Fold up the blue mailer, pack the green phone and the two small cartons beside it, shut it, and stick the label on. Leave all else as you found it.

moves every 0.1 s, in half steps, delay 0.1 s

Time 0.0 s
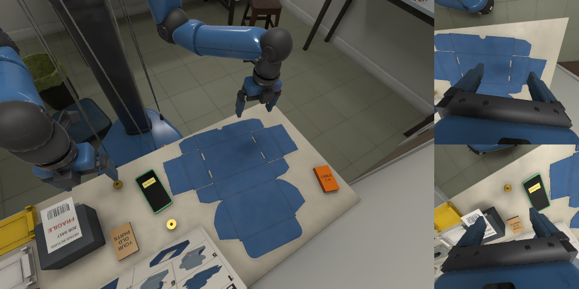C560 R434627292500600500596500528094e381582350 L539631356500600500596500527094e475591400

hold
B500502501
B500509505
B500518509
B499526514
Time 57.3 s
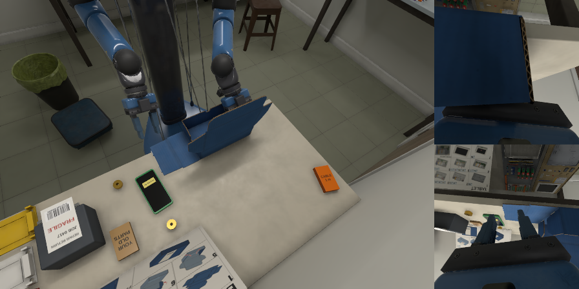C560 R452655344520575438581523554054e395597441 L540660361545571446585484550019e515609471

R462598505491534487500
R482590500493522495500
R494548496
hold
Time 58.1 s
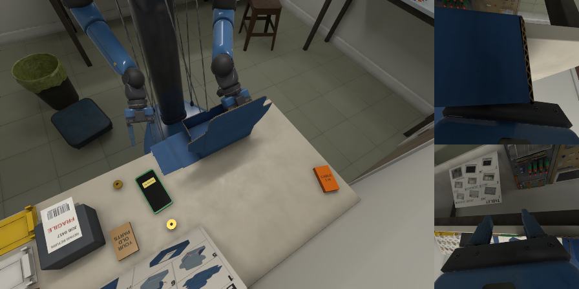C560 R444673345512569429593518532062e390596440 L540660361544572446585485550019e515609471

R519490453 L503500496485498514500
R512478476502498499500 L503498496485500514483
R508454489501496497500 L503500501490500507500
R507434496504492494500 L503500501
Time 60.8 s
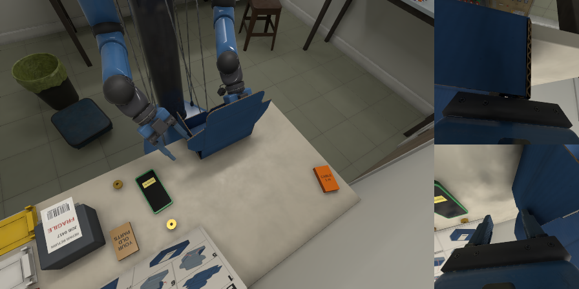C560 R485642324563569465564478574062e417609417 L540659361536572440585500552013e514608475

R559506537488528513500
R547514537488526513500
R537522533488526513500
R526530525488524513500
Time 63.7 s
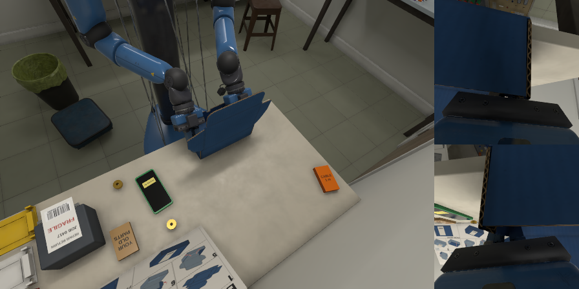C560 R495657332530570435584514553017e410608411 L539660361536573442585500552013e514608474

R498538501498502505508
R498532501498502505508
hold
hold
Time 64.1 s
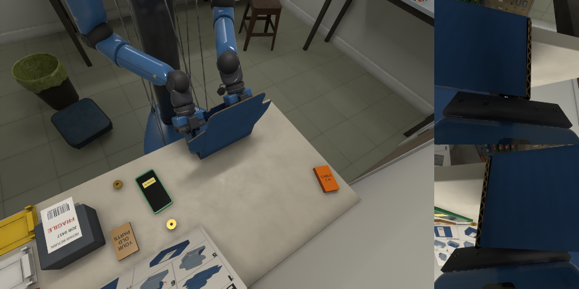C560 R495660332527571435583516553019e411609410 L539660361536573442585500553013e514608474

R499516498494504501514
R499506498
R502502495
R503500496494502496500
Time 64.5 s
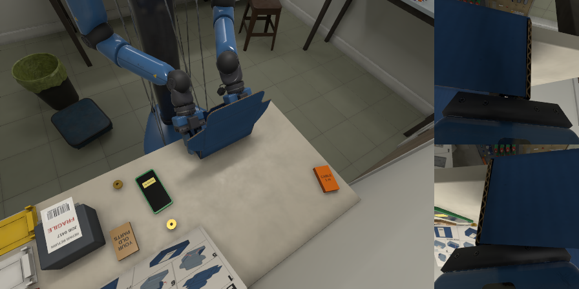C560 R494660332526572436583517553033e411609410 L539659361536572441585500552013e514609475

R504482498499502489500
R504458498504502482500
R503426496509500482500
R496412491511500486500 L504500496
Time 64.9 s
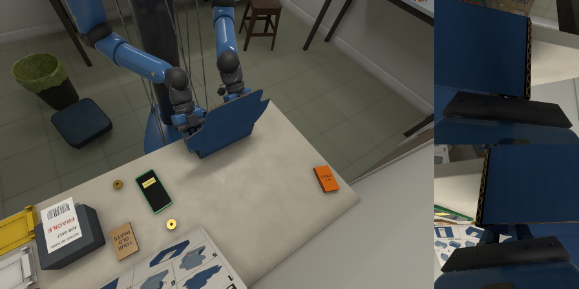C560 R495655332530571436585511552033e409609412 L540659361536572440586500552013e514609475

R475434472519500497500 L512500483
R455466451525498510540 L521498470
R440490434531498518540 L529498452
R431506425534496523540 L535500440
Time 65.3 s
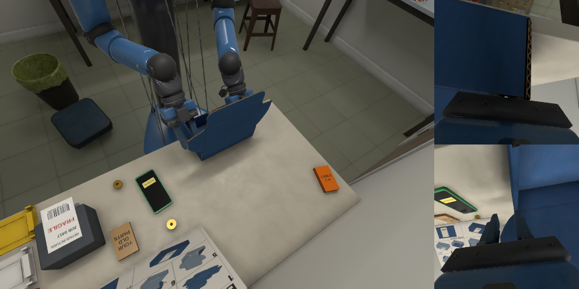C560 R489641327533578447585501553033e414609412 L542659358536571440586500552013e514609472

R427512421535496525540 L540500437
R425510421535496525534 L540500437
R426508423535496525500 L537500439
R429512430536498527500 L535500444
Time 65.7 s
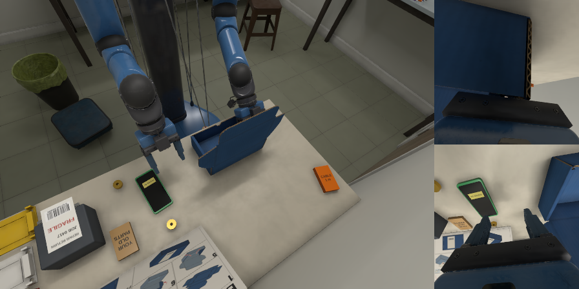C560 R474643310519594471582501557073e427609395 L550659344536571440586500552013e515610458

R447534453535498525500 L529502454
R470550477533500521500 L521504465500500500523
R488536495521500514500 L512504483
R497512499
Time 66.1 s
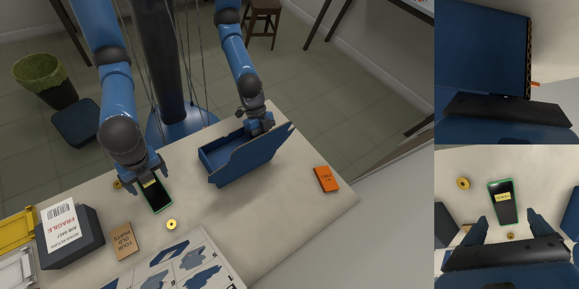C560 R462650299503600497581500558084e433605375 L556659333536572440586500552013e518609446

L501502502
hold
hold
hold
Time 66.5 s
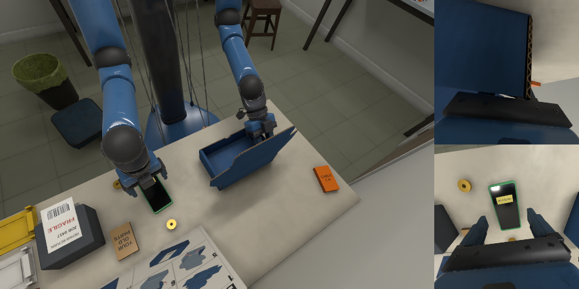C560 R462651299500600500581500559084e434604373 L557659333536572440586500552036e518609445

R500500500
L501496502
L501456502
L504414504
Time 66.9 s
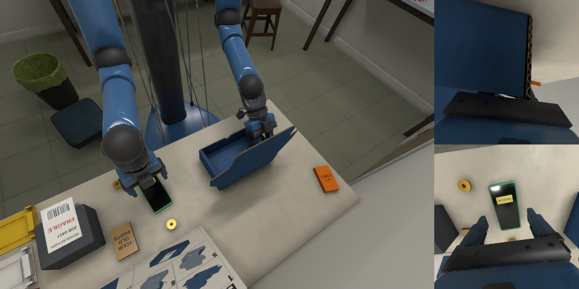C560 R462651299500600500581500559084e434604373 L557659333536572440586500552036e518609446

L518412518500504500500
L538436535502508499500
L558464554503510501500
L575486565504514503535
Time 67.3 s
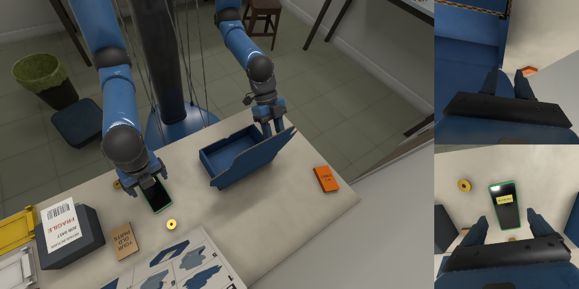C560 R462651299500600500581500559084e434604373 L561642337534572439587500549036e518609449

L582498564505516502500
L581500551505516502500
L579508514505516502500
L578516477507518501500
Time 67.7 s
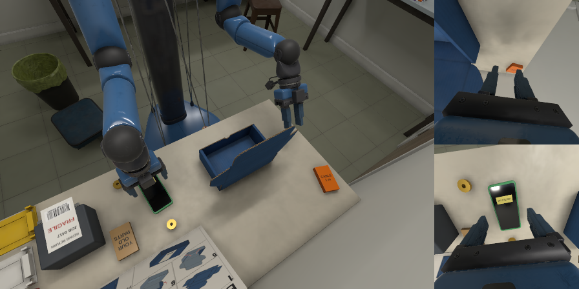C560 R462651299500600500581500559084e434604373 L578641350526574438592500539037e519610452

L576520446507520501500
L573522427508520503500
L562524415505514502500
L550526408504510500500
